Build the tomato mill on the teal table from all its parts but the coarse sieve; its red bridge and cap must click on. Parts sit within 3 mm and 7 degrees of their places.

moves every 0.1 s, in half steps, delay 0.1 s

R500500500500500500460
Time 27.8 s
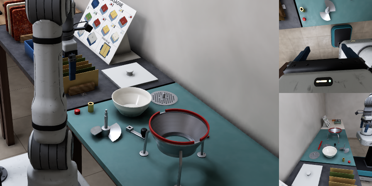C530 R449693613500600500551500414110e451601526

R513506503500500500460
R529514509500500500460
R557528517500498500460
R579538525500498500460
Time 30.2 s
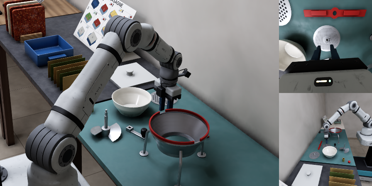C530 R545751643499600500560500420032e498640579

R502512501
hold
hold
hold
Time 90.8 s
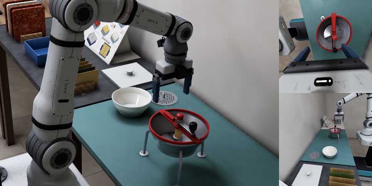C530 R539692575500600500586500551110e467602525

done
